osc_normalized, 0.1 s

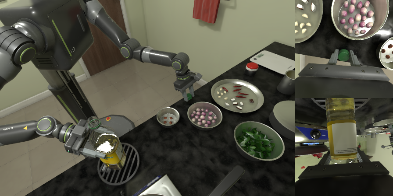R 392 -410 178, 95 -2 -31, 0 100 -4, 74. L 669 -29 46, 25 -11 -96, -66 -75 -9, 35. Camera 643 -629 664, -22 66 -72, 97 20 -12

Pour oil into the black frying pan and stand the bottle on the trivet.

[0.000, 0.000, 0.000, 0.000, 0.000, 0.000, -0.17, 0.000, 0.000, 0.000, 0.000, 0.000, 0.000, 0.50]
